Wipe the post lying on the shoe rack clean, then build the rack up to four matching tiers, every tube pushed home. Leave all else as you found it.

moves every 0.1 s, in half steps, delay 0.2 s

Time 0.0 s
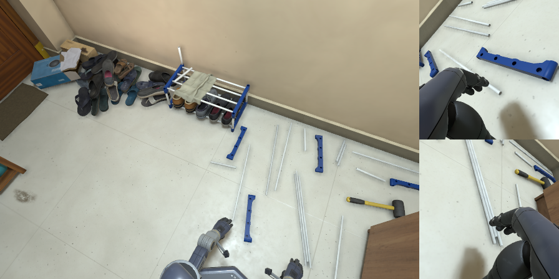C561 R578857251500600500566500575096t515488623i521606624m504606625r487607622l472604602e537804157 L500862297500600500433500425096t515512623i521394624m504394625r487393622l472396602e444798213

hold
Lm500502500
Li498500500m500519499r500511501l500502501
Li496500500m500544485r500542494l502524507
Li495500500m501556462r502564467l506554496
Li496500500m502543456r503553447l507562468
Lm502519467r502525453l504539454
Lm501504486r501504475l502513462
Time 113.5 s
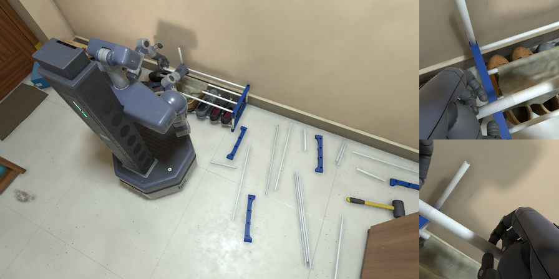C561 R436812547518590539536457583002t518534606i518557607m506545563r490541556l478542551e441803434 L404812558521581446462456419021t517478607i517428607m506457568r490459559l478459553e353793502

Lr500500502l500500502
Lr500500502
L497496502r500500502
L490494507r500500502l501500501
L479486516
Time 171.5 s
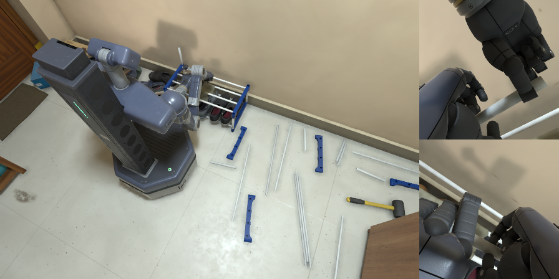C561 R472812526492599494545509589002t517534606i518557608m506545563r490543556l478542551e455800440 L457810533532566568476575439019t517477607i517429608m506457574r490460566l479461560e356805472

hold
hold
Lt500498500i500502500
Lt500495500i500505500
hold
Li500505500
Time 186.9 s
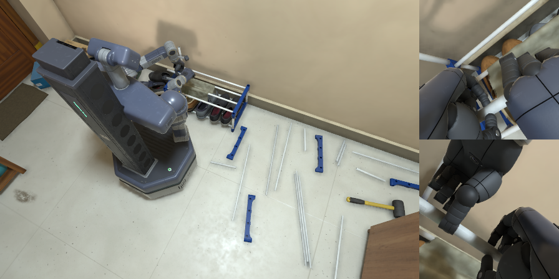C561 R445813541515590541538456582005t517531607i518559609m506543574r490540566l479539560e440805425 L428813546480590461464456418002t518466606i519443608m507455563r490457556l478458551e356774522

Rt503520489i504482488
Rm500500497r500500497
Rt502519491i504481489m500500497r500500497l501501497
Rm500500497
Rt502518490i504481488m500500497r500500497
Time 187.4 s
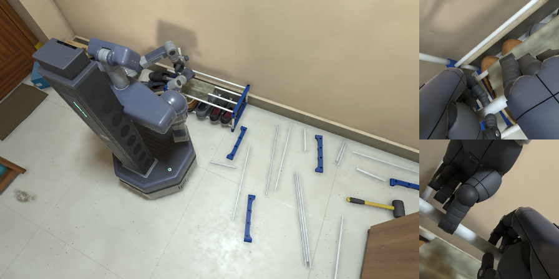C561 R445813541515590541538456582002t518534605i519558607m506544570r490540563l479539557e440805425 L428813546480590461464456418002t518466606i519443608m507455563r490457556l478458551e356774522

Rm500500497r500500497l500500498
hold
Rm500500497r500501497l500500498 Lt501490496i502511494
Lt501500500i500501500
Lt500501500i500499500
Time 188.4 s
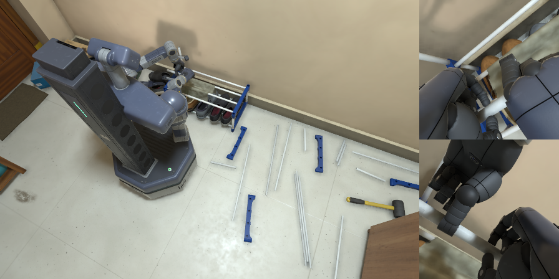C561 R445813541515590541538456582002t517534606i519558608m506545563r490541557l478541551e440805425 L428813546480590461464456418008t518471607i518439608m507455563r490457556l478458551e356774522

Lt499505500m500500506r500501503l501501505
Li500499500m500500505r500499505l501501504
L498498501t500499499r500501505l501501504
L495496504m500500503r500501505
L488488511
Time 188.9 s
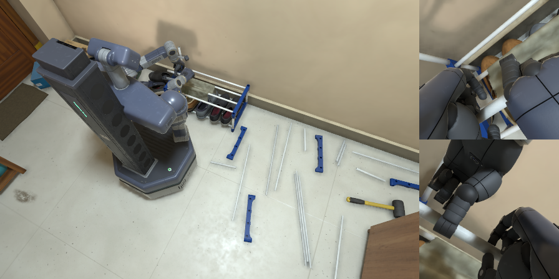C561 R445813541515590541538456582002t517534606i519558608m506545563r490543556l478542551e440805425 L428813546480590461464456418025t516481607i516426608m507457572r490459562l479461557e356774522

L482478519l500500501
L479468526
L482458529
L483458528
L487468520
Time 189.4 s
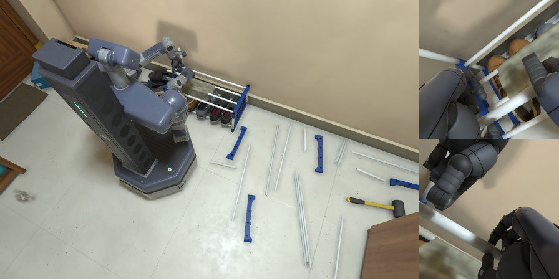C561 R445813541515590541538456582002t517534606i519558608m506545563r490543556l478542551e440805425 L424807551480590461464457418024t516481606i516426608m507457574r490460566l478461560e354772523

L492482513
hold
L500498500
hold
hold
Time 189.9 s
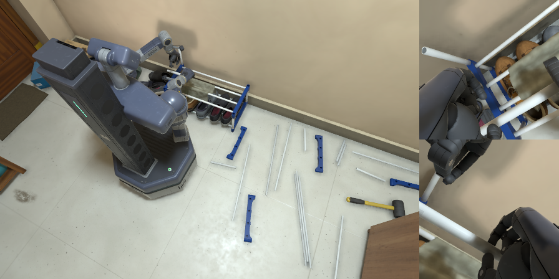C561 R445813541515590541538456582002t517534606i519558608m506545563r490543556l478542551e440805425 L422802556480590461464456418024t516481606i516426608m507457574r490460566l478461560e353768525

Lt500501501i500499502
Lt501505508i500492510m499499511r500501505l501501501
Lt503515516i501481517m498488533r499499525l502503513
Lt499525516i503475514m498459547r497473550l499491538
Lt499526509i504481507m498445539r497444550l493459547
Lt498516502i504491501m499454518r499442531l491435529
Lt499507499i502495499m500472503r500461507l494444506
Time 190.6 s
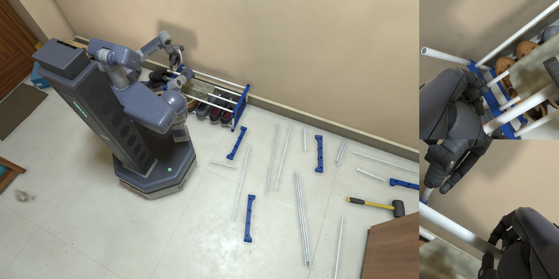C561 R445813541515590541538456582002t517534606i519558608m506545563r490543556l478542551e440805425 L422802556480590461464456418066t517500624i518402625m504435616r489451605l480461586e354768525

Lt499503499m500487499r500482498l498472495
Lr500489498l501492497
Lt499498500i500501500m500503500r500499499
R512502496498500501500 L509500498499498496500t500489501i500510500m500513500r500511500l501506503
R528506491497500502500 L522504496499496488500t500484501i500510500r500511500l500510505
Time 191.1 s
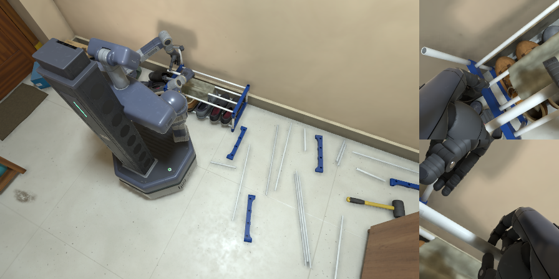C561 R445813541515590541538456582002t517534606i519558608m506545563r490543556l478542551e440805425 L422802556480590461464456418096t515512623i521397625m504394625r488395622l472398604e354768525

R552512483492500503500 L537512492497494480500t500485501m500512500r500511500l500510504e500516490
R572518476490500503500 L551518491495492471500t500487500i501508499m500512500r500511500l500510503e501524484
R587520472488500504500 L558520491495490466500t500486500i500511500m500512500r500511500l500508501e503532478
R593522470486502505500 L562522488495488464500t500494500i500512500m500511500r500511500l500507500e503536475
R595522470485502506500 L560522490495488464500t500496500i500505500m500505500r500505500l500505500
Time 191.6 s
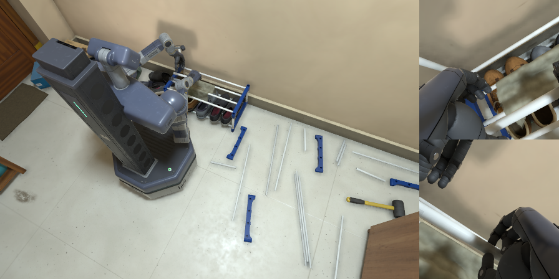C561 R458817537513593535539463584002t517534606i519558608m506545563r490543556l478542551e441805423 L432805554498591458460461417065t515492624i521411625m504414625r488413622l472412609e354772523

R597524469486500505500 L560520490496488465500t500497500i500505500m500504500r500505500l500504500
R597524469486500505500 L548516491497490472500l500503500
R595524470486502505500e503494530 L532512493498494481500t500496500
R595522470486502505500 L518506497499496488500t500499500
R593524470486500505500
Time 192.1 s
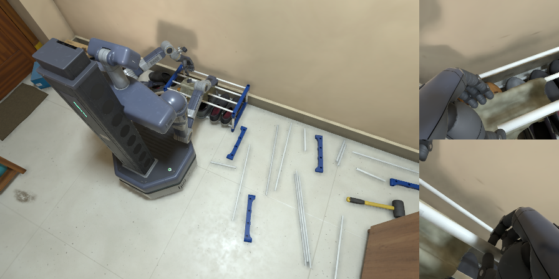C561 R485824528508597522541477588002t517534606i519558608m506545563r490543556l478542551e443805425 L448810551528585455458469415047t515484624i521422625m504422625r488422622l472420609e356781516

R597524469486500505500
R595524470485502504500
R591522471485502504500
R587520472488500504500
R569514478490500503500t503518490i504481486
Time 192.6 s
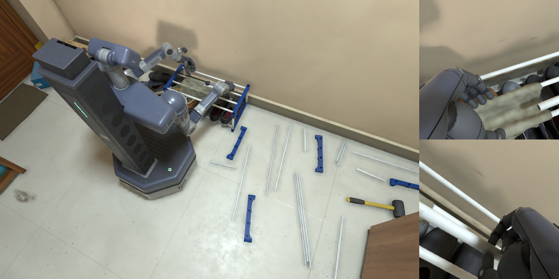C561 R511831519503600508543492590002t517534606i519558608m506545563r490543556l478542551e448802436 L450811551532584455458470414046t515484624i521422626m504423625r488422622l472420609e356782515

R546510485494502502500
R524504492497502500500
hold
R500498500500500500500
hold
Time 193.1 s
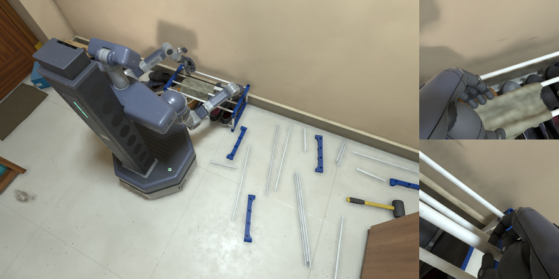C561 R525834515501600501544499590002t518534606i519558607m506545563r490543556l478542551e456798444 L450811551532584455458470414046t515484624i521422626m504423625r488422622l472420609e356782515

hold
R500500500498500494500
R500502500493502488500
R499506498489502478500
R497508500485502471500
R491506504485502466500
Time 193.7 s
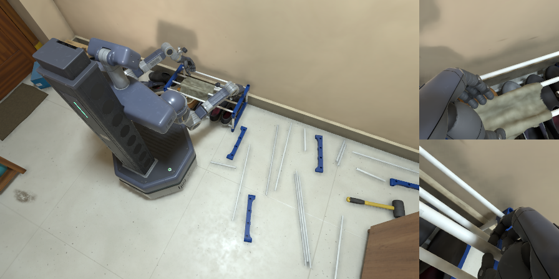C561 R525835515507600498544499590002t518534606i519558607m506545563r490543556l478542551e455799443 L450811551532584455458470414046t515484624i521422626m504423625r488422622l472420609e356782515

R485500506485502466500
R482498509485500466500
R480500510484500469500
R477500510488500474500
R477498510491500482500
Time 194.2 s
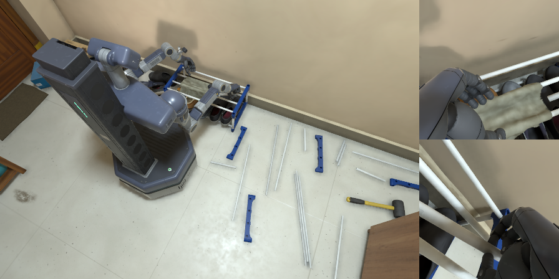C561 R523836516537591483545498589002t518534606i519558607m506545563r490543556l478542551e450801439 L450811551532584455458470414046t515484624i521422626m504423625r488422622l472420609e356782515

R474498512496500491500
R466498515
R462500516
R459500519501500502500
R457498520502500506500
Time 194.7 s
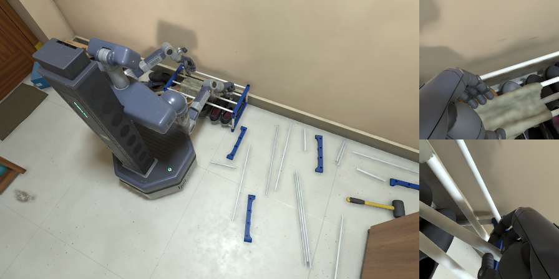C561 R516835519547586479545498589002t518534606i519558607m506545563r490543556l478542551e447801438 L450811551532584455458470414046t515484624i521422626m504423625r488422622l472420609e356782515

R457498520506500511500
R460498520509500518500
R465498517511500524500
R472498513515500529500e493498508
R483498508519500531500
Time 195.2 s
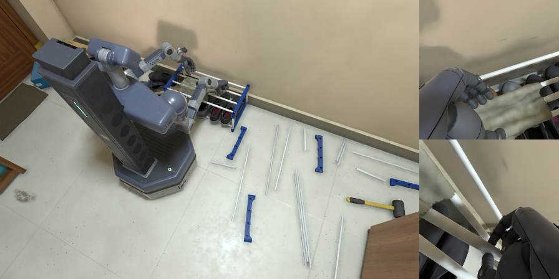C561 R504836525537591483545498589002t518534606i519558607m506545563r490543556l478542551e446801439 L450811551532584455458470414046t515484624i521422626m504423625r488422622l472420609e356782515

R491496504522498526500
R498496501526496515500
R499494498532496509500
R500492497535496503500
R502492496537496502500
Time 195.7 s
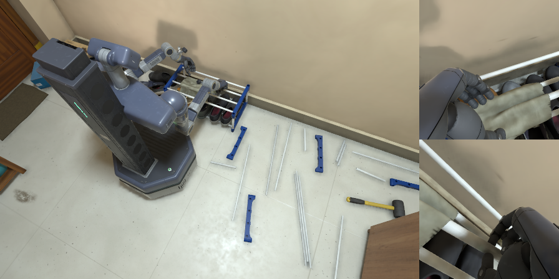C561 R500836528517598503544490589002t518534606i519558607m506545563r490543556l478542551e445802436 L450811551532584455458470414046t515484624i521422626m504423625r488422622l472420609e356782515

R502494496537496502500
R503494498531498501500
R502496499523500500500
R499498498513500500500
hold
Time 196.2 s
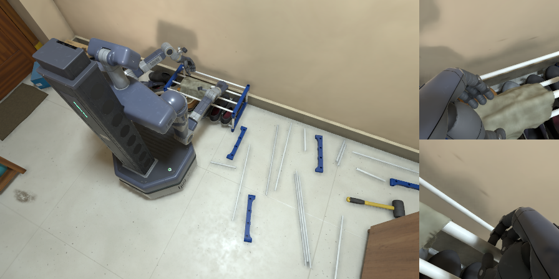C561 R500834528515593534542463583002t518534606i519558607m506545563r490543556l478542551e444805423 L450811551532584455458470414046t515484624i521422626m504423625r488422622l472420609e356782515

R500498500
hold
hold
hold
hold
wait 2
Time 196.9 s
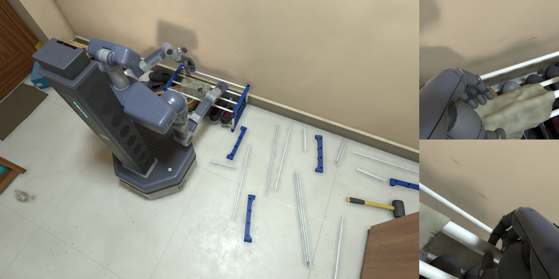C561 R500834528515592537542460582002t518534606i519558607m506545563r490543556l478542551e444806421 L450811551532584455458470414046t515484624i521422626m504423625r488422622l472420609e356782515

hold
hold
hold
hold
hold
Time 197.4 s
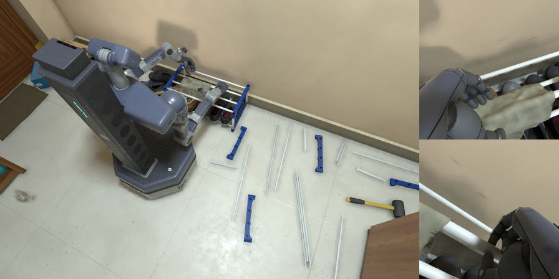C561 R500834528515592537542460582002t518534606i519558607m506545563r490543556l478542551e444806421 L450811551532584455458470414046t515484624i521422626m504423625r488422622l472420609e356782515

hold
hold
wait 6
L502500499
L512502493503500498500
L526508485509500496500
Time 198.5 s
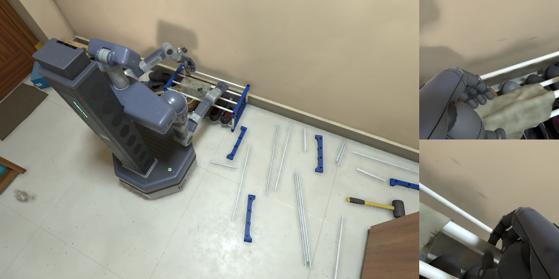C561 R500834528515592537542460582002t518534606i519558607m506545563r490543556l478542551e444806421 L450811551532584455458470414046t515484624i521422626m504423625r488422622l472420609e356782515

L546516475517500492500
L563522467522500489500
L571526461524500485500
L569528462524500485500e522518476
L555530471519500488500e518512481
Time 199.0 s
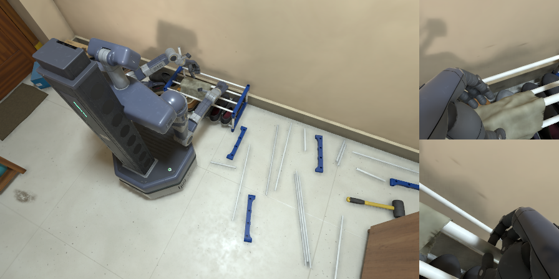C561 R500834528515592537542460582002t518534606i519558607m506545563r490543556l478542551e444806421 L460815547536586465457482412046t515484624i521423626m504423625r488422622l472420609e359786511

L538534481514498492500e514512482
L520538490
L506542495
L500540500502500499500
L499536498
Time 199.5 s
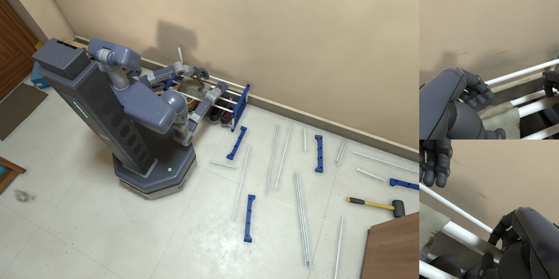C561 R500834528515592537542460582002t518534606i519558607m506545563r490543556l478542551e444805421 L473824540544587478456499410046t515484624i521423626m504423625r488422622l472420609e363789506

L499526498
L498516501
L498508501
hold
hold
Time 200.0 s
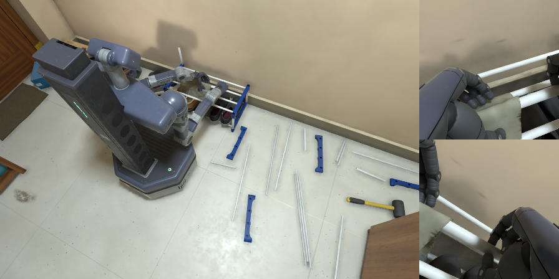C561 R500834528515592537542460582002t518534606i519558607m506545563r490543556l478542551e444805421 L473833540545587478456500410046t515484624i521423626m504423625r488422622l472420609e363791503

Lt500496500i500504500m500504500r500505500l500505500
Lt500495500i500505500m500505500l500506500
Li500505500m500505500r500506500l500506500
Lt500496500i500505500m500505500r500506500l500506500
Lt500496500i500505500m500505500r500506500l500505500
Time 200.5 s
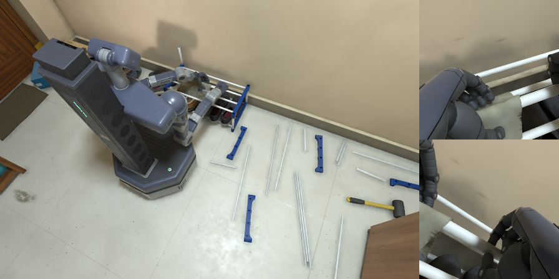C561 R500834528515592537542460582002t518534606i519558607m506545563r490543556l478542551e444805421 L473833540545587478456500410039t515480624i521426626m504427625r488426622l472425609e363791503

Lt500496500i500505500m500505500r500506500l500505500
Lt500496500i500506500m500505500r500506500l500505500
Lt500495500i500506500m500505500r500506500l500505500
Lt499495500i500506500m500505500r500506500l500505500
Lt499495500i500506500m500505500r500506499l500505500
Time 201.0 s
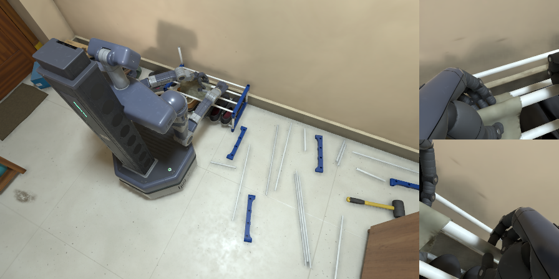C561 R500834528515592537542460582002t518534606i519558607m506545563r490543556l478542551e444805421 L473833540545587478456500410026t516475625i521434626m504434625r488435622l472433609e363791503

Lt500495500i500506500m500505500r500506499l500505500
Lt500495500i500506500m500505500r500506500l500505500
Lt500495500i500506500m500505500l501505500
Lt500494500i500507500m500505500r500505500l501505500
Lt500493500i500508499m500505500r500506500l500505500
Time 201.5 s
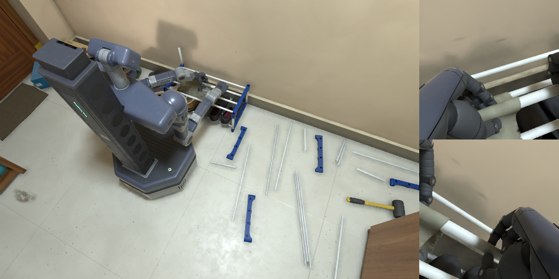C561 R500834528515592537542460582002t518534606i519558607m506545563r490543556l478542551e444805421 L473833541545587478456500410012t515468625i521442626m504442625r488444622l472440609e363791503

Lt500494499i500506498m500505500r500506500l500505500
Lt500496499i500505498m500505500r500506500l500505500
Lm500506500l500505500
Lt501493498i500506498m500503499
Lt501488497i499508498m500501499
